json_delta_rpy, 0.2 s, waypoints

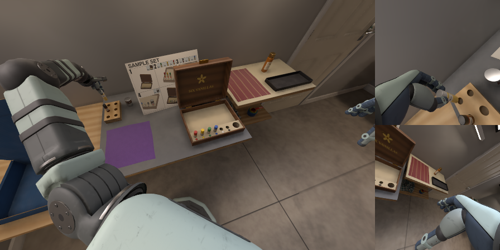R 458 -276 383, -1 0 -100, 100 0 -1, 81, tips 13 -10 103, 18 89 104, 3 90 105, -11 90 102. L 451 717 147, -1 0 -100, -66 -76 1, 11, tips 12 -26 105, 20 -48 106, 5 -50 105, -9 -34 52. Base. Head 24 55. Camera 120 31 650, 52 23 -82, 41 -91 0

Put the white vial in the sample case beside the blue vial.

{"right": {"position": {"x": 0.1, "y": -0.2, "z": -0.1}, "rotation": {"roll": 0.1, "pitch": 0.0, "yaw": 0.0}}, "left": {"position": {"x": 3.1, "y": -45.3, "z": 13.9}, "rotation": {"roll": -0.1, "pitch": 0.1, "yaw": -2.5}, "grip": 0.00, "thumb": {"thumb_x": 2.1, "thumb_y": -12.5, "thumb_z": -3.3}, "index": {"index_x": -1.8, "index_y": 8.5, "index_z": -3.0}, "middle": {"middle_x": -0.2, "middle_y": 5.5, "middle_z": -2.1}, "ring": {"ring_x": 0.0, "ring_y": 0.0, "ring_z": -1.6}}, "base": {"forward": 0.0, "left": -0.1, "turn_left": 0.0}}
